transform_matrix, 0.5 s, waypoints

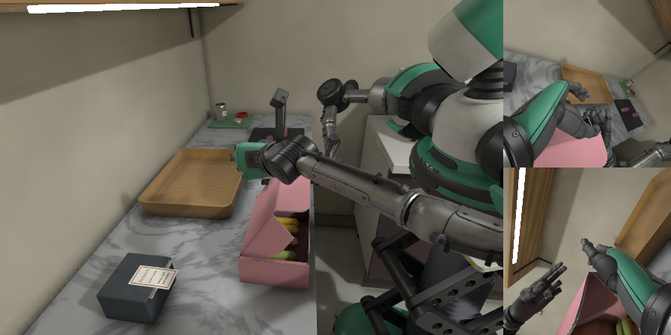R 464 -111 198, 61 73 30, 77 -64 -1, 0, tips 64 96 80, 23 80 105, 5 84 111, -13 78 105, -32 68 91. L 485 -71 273, -32 -87 -38, -95 28 17, 62, tips 15 -10 125, 23 -87 126, 6 -87 126, -10 -40 65, -21 -39 59. Base. Camera 523 535 564, -2 -88 -48, -100 5 -5
right matrix: -0.185 0.769 0.612 0.464 -0.242 -0.639 0.730 -0.111 0.952 -0.013 0.305 0.198; gripper: 0.000; thumb: 0.064 0.096 0.080; index: 0.023 0.080 0.105; middle: 0.005 0.084 0.111; ring: -0.013 0.078 0.105; little: -0.032 0.068 0.091
left matrix: 0.037 -0.945 -0.325 0.485 -0.412 0.281 -0.867 -0.071 0.910 0.166 -0.379 0.273; gripper: 0.062; thumb: 0.015 -0.010 0.125; index: 0.023 -0.087 0.126; middle: 0.006 -0.087 0.126; ring: -0.010 -0.040 0.065; little: -0.021 -0.039 0.059
base: 0.000 0.000 0.000

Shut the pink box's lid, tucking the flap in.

right matrix: -0.183 0.769 0.613 0.463 -0.244 -0.639 0.729 -0.111 0.952 -0.016 0.304 0.197; thumb: 0.064 0.095 0.080; index: 0.023 0.081 0.105
left matrix: -0.131 -0.900 -0.416 0.459 -0.787 0.349 -0.508 -0.082 0.602 0.261 -0.754 0.269; gripper: 0.072; thumb: 0.015 -0.003 0.124; index: 0.023 -0.090 0.125; middle: 0.006 -0.091 0.125; ring: -0.010 -0.040 0.066
